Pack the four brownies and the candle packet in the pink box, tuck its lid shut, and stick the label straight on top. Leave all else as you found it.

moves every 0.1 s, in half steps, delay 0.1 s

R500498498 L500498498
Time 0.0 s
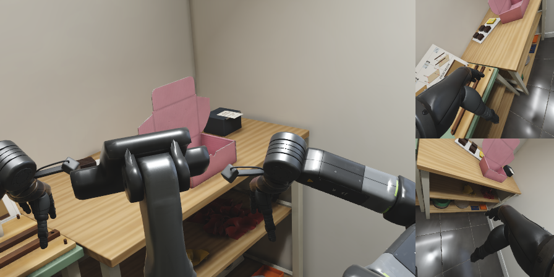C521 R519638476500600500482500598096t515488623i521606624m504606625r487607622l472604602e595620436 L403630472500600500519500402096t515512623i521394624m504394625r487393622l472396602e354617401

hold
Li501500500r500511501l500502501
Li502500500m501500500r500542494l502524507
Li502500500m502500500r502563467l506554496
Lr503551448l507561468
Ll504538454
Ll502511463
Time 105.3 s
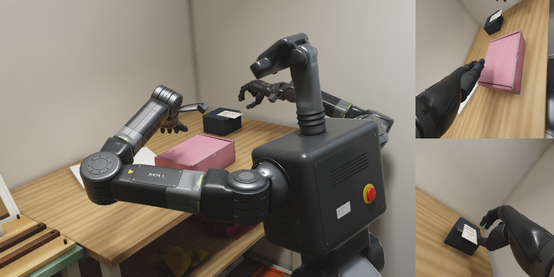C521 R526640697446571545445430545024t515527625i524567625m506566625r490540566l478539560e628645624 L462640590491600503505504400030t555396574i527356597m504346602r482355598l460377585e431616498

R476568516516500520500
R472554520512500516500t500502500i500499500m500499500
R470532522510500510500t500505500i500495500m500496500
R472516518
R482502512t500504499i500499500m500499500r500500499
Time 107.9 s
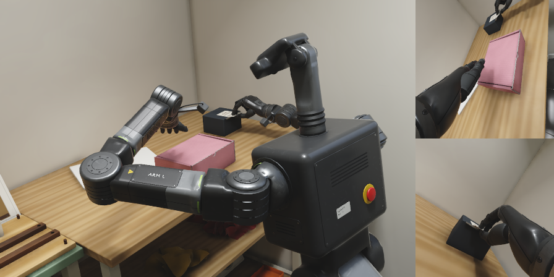C521 R517654704437557552456418536000t515542624i524555626m506555625r490540558l479540553e619657622 L461639590489599502503503400030t555396574i527356597m504346602r482355598l460377585e431615498

R520452482 L480486500492526514500
R522442480 L478484498490530516500
R518436480t501509497i499495498m500496498r499502499l500501499 L474486500490532516500
R516432474 L472490502490530514500e504488508
R514430462 L474488502490530514500e506484512
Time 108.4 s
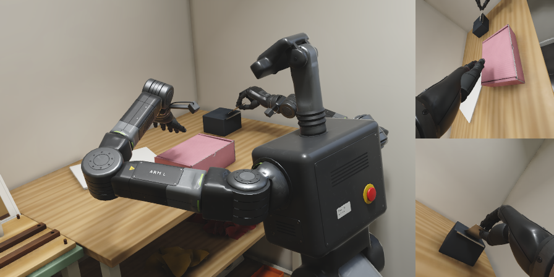C521 R522642701437557552456418536000t515542624i523553625m506553625r490541557l478541552e624654622 L456637591478597499480494402030t555396574i527356597m504346602r482355598l460377585e431614500

R496442442 L474486502490530516500
R468466420500498500500 L474488500490530516500
R446488410 L478492500492526514500
R440496408 L482492500494520510500
R440498408e450544494 L490492498496512506500
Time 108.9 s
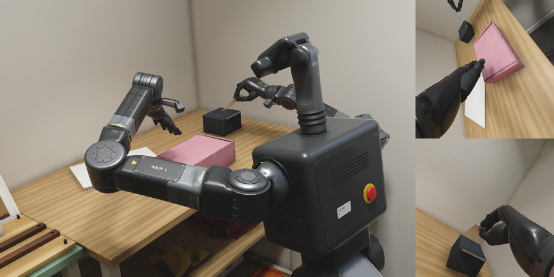C521 R516631682436557552456418536000t515542624i524553625m506553625r490542556l478541551e620661620 L448634592464593498455480413030t555396574i527356597m504346602r482355598l460377585e433610504

R440498408500498500500e446538496
R440498406
R440500406
R440498408500498500500
R438500408
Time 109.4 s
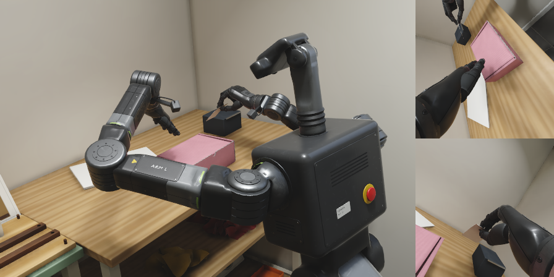C521 R501631661436557551456418536000t515542624i524553625m506553625r490542556l478541551e607670619 L447633592462592498452479415030t555396574i527356597m504346602r482355598l460377585e433610504

R440500408
R440500406
R440498408500498500500e420518478
R442498412
R452500426
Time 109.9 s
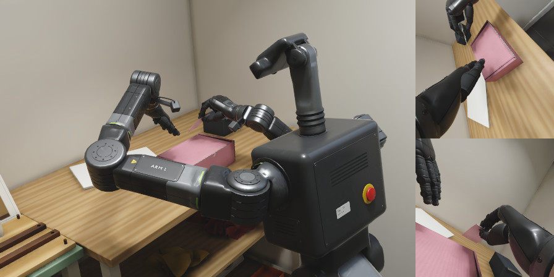C521 R485632636436557550455418536000t515542624i524553625m506553625r490542556l478541551e585677613 L447633592462592498453479415030t555396574i527356597m504346602r482355598l460377585e433610504

R466500446
R482500470
R496498490500498500500
R502498498
hold
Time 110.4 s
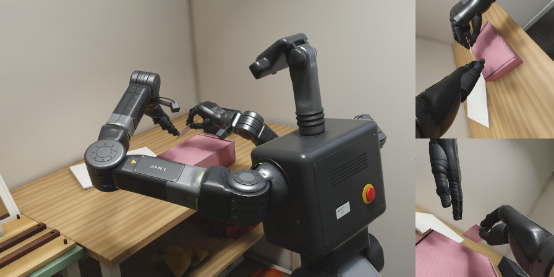C521 R477632624435557550455418535000t515542624i524553625m506553625r490542556l478541551e574679608 L447633592462592498453479415030t555396574i527356597m504346602r482355598l460377585e433610504

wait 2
R502498500
hold
R504498502 L502498500
R504498502
hold
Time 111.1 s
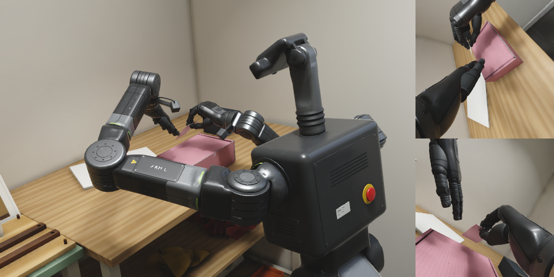C521 R477632624435558550455418535000t515542624i524553625m506553625r490542556l478541551e574679608 L447633592462592498453479415030t555396574i527356597m504346602r482355598l460377585e433610504

Rt500508497r500501499
hold
R504504498500500498500
R506518494498502496500
R510532490496502494500 L506498504
R512538488 L516504518
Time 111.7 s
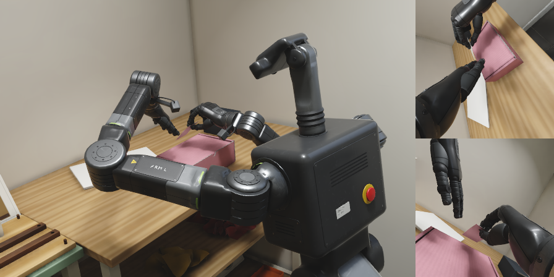C521 R477635624437559550453420536000t515542624i524553625m506553625r490543556l478541551e575681607 L447633592462592498453479415030t555396574i527356597m504346602r482355598l460377585e433610505

R516538490498500498500 L530512534
R518536490e530518490 L544522552
R518530488e528514490 L548534558
R516524488 L536556542
R510516490 L518568518e500530508
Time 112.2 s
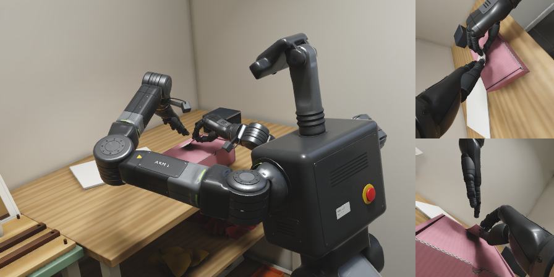C521 R481645621438561549452421538000t515542624i524553625m506553625r490543556l478541551e583686604 L456640603462592498453478415030t555396574i527356597m504346602r482355598l460377585e437613516

R504508492 L504560500
L498546494
L498536494
L500528494i501499499
L502522494
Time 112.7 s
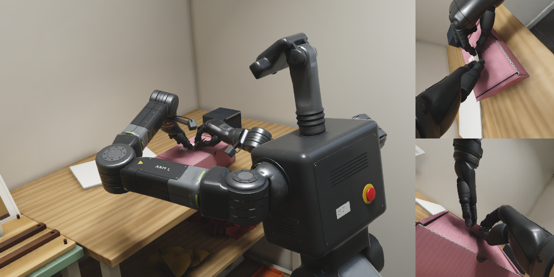C521 R482647620438561549452421538000t515542624i524553625m506553625r490543556l478541551e584687603 L457652604462593499453480414031t555396574i525355595m504345600r482355598l460377585e436618514

Li504501501
Lm502503504
Li505503503m502504505
Rt500506498i499496499m500497498 Li505504504
Rt500501500i500499500m500499500 Li506504504m503504505
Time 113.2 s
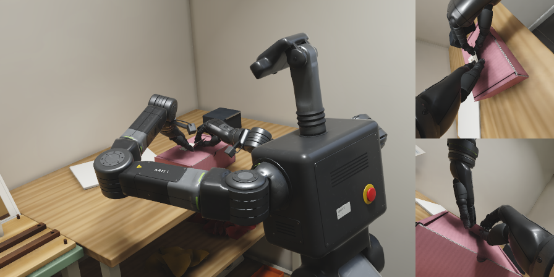C521 R482647620438561549452421538000t515542624i524553625m506553625r490543556l478541551e584687603 L457653604464593502452483414032t555396574i523354594m503344599r482355598l460377585e435620512

Rt500499500i500501500m500501500 Li506504504m503504505
Rt500499500i500502500m500502500 Li507503502m503504505
Rt500498500i500503500m500503500 Li508504503m503504504
Rt500498500i500503500m500503500 Li508503501m503503503
Rt500494500i500506500m500505500r500499502l500499502 Li508503501m503504504
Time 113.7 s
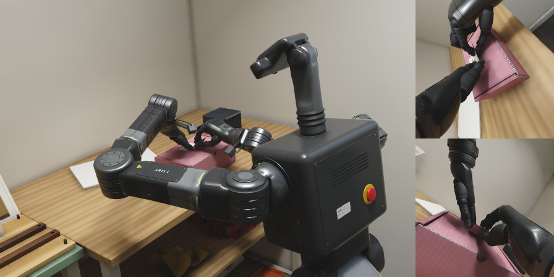C521 R482647620438561549452421538002t515539624i524555625m506556625r490543556l478541551e584687603 L457653604464593502453484413030t555396574i525356596m504346601r482355598l460377585e435620512

Rt500493500m500505500r500498506l501497503 Li508501499m503505505
Rt500494499i500504500r500499504l501498505 Li508502500
Rt500496499i500502500r500498504 Li507503502
R504496498t500495499i500504500m500503500r500499505l500500502 Li507504503
R508494498t501490500i500509500m500508500l500500502 Li506504504m502506507
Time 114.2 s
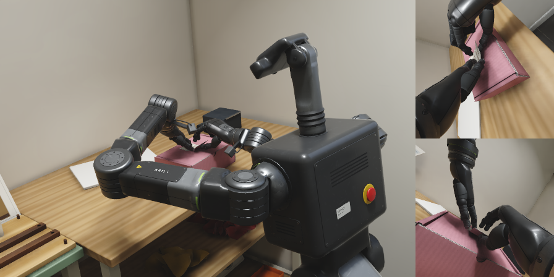C521 R482647620438561549452421538016t515530624i524561625m506561625r490541561l479539556e584687603 L457653604464593502453484413031t555396574i527355592m505345599r482355598l460377585e435620512

R512492496t501490500r500501503 Li506504505m501506507
R514490494i500505500r500500502l500500502 Li505504506
R498498500r500500501 L502498500500500500500m500507508
Rt499498500l501500502 L500498500i502505506
Rt499500500 Li502504504m500506506
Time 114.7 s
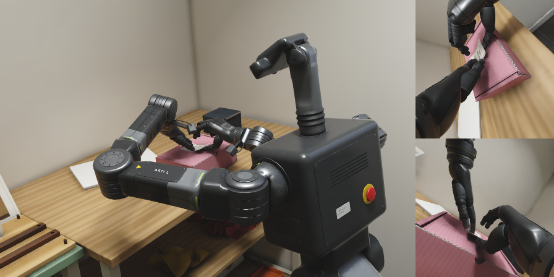C521 R483646620438561549452421537035t516519624i524569625m506569625r490540566l478539558e584687603 L457653604465594504452486413029t555396574i531356595m506347602r482355598l460377585e435620512

Rt499501500 Lm500504504
R502500498t499502500 Li501501502m500503503
Li500501502m499503503
R502496496t498499500i500503500m500503500 Li497501503
R506494496 Li499502502m499502503
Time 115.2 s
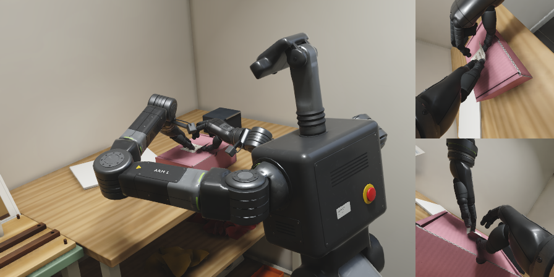C521 R482646620438561549452421538033t515521624i524569625m506569625r490540566l479539559e584687603 L457653604465594504452486413028t555396574i532358597m505349604r482355598l460377585e435620512

R510494494i500502500 Li498502502m499502502
R500498500t499500500 L502498498500500500500i497506506m499501501
Li497501500m499501501
Rt499500501 Li497499498m500499499
Rt500500501 Li498497496m500497497
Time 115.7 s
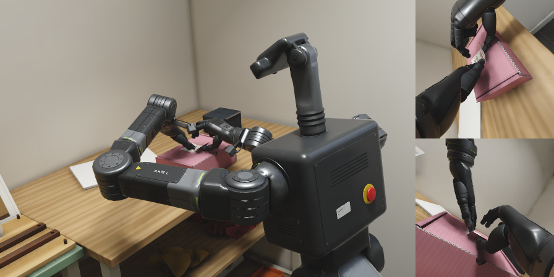C521 R483646620438561549452421538036t514521624i524572625m506572625r490540566l479539559e583687603 L458652604466594505451487414025t555396574i528361603m504350605r482355598l460377585e435620511

Li498497496
Li498498495
R502498498t501500500 L500500498i499498495
Rt501500500 L502506496494500504500i500499496
L504512494492500506500i501499498
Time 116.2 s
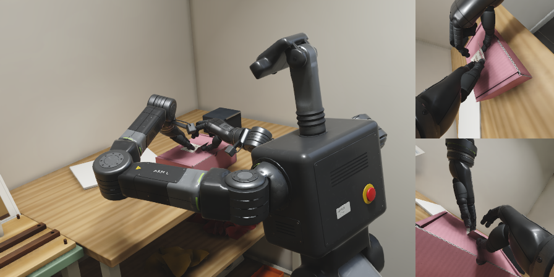C521 R482646620438561549452421538035t514521625i524572625m506572625r490540566l479539559e583687603 L457653604466594504452486413028t555396574i525358598m504347603r482355598l460377585e435620512

L506516492490500506500i502496496m501500500
R502498498 L506518492488500506500i502500501
R508496496 Li503501503m504502503
R514494492 Li504503505m505504505
R518494488 Li504504506m506504505
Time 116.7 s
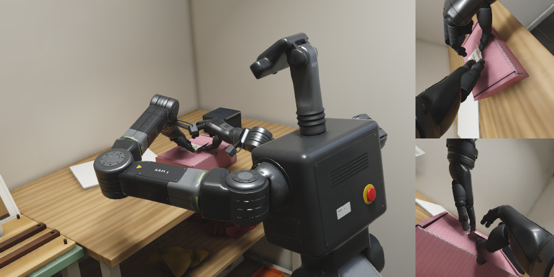C521 R483646619438561549452421537036t515521625i524572625m506572625r490540566l479539559e584687603 L457654603463593501453483413033t555396574i523353592m500343597r482355598l460377585e435620512

R518496488 Li505503504m506504505
R520496488 L504516498i506504505m507506507
R516496490 Li506505506m508507508
R510498494 Li507506507
Li507506507m508508508
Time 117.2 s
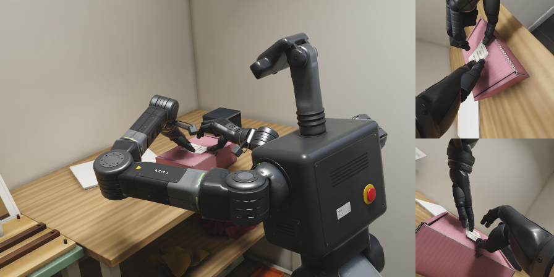C521 R487645616438561549452421537036t515521625i524572625m506572625r490540566l479539559e585688602 L457654603464593502453484413032t555396574i524354594m501344599r482355598l460377585e435620512

Li508506507m508508508
Lm508508508
Li508506506m508507508
Li508505505m507506507
R506496500 L506518492m507508508
R520490498 L514518488i508506506m507508508
R534478500t500497500i500504500m500504500 L520518484
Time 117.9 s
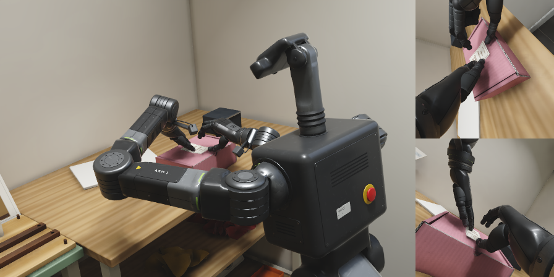C521 R488645616438561549452421538036t515521625i524572625m506572625r490540566l479539559e586688602 L458653603464593503454485413030t555396574i526356596m504346601r482355598l460377585e435620512

R548462510t500491500i500509500m500509500 L526518480
R558448522t500486500i500514500m500514500 L526518478m507508508
R558444530t500488500i500512500e532458546 L526518480
R550446532i500507500m500507500 L524518480i507506506
R538456526 L524516480
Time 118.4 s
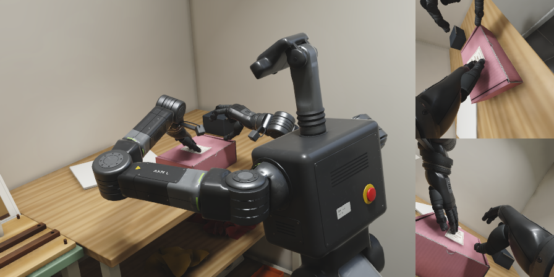C521 R501634621438561549452421537063t515508625i524586625m506586625r490540566l479539559e592682609 L463653600464593502454484412029t555396574i527356597m504347602r482355598l460377585e435620511

R524470516 L524514480
R512486506 L522506482
L520494484i507506505
L514470490m507506507
L502446488m505505505
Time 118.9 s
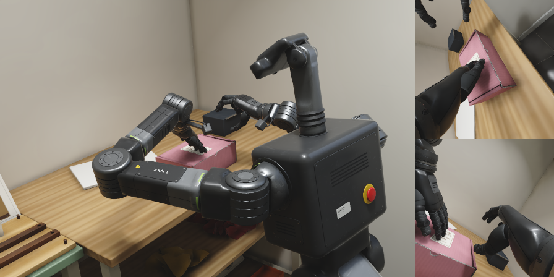C521 R506629624438561549452421538066t515506625i524587625m506587625r490540566l479539559e596677614 L468652597463593500453482413026t555396574i531360600m508351606r482355598l460377585e435619511

L484428468i498498498m500499500e498456482
L470426444i494495496m495495495
L460428432i494495496m494494494
L462436436i496497497m495497496
L470450450
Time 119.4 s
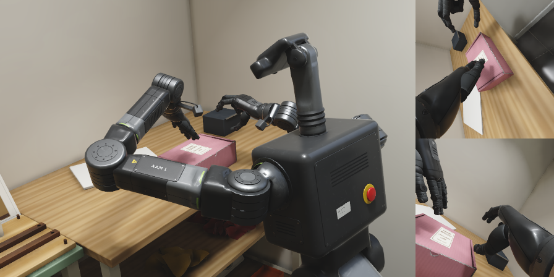C521 R506629624438561549452421537066t515506625i524587625m506587625r490540566l479539559e596677614 L461634585461592498453479415027t555396574i528357598m506350607r482355598l460377585e433610504

L480468466m499497496
L492484484
hold
hold
hold
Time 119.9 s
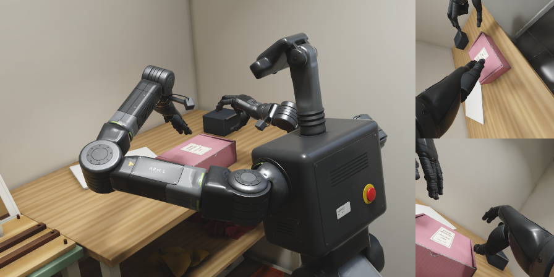C521 R506629624438561549452421538066t515506625i524587625m506587625r490540566l479539559e596677614 L457628579461592498453478415027t555396574i527357597m505350607r482355598l460377585e432608498

L500498498
R500498496
hold
hold
hold
hold
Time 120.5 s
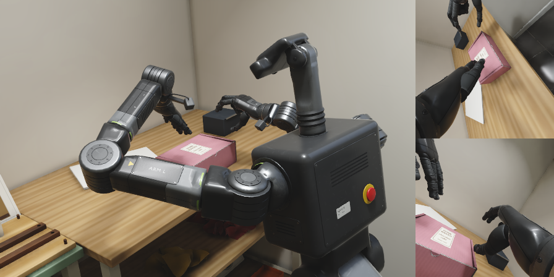C521 R505629624438561549452421538066t515506625i524587625m506587625r490540566l479539559e595677614 L457628579461592498453478415027t555396574i527357597m505350607r482355598l460377585e432608498

hold
hold
hold
hold
hold
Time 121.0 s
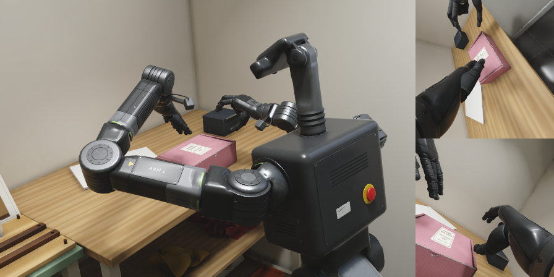C521 R505629624438561549452421538066t515506625i524587625m506587625r490540566l479539559e595677614 L457628579461592498453478415027t555396574i527357597m505350607r482355598l460377585e432608498

done
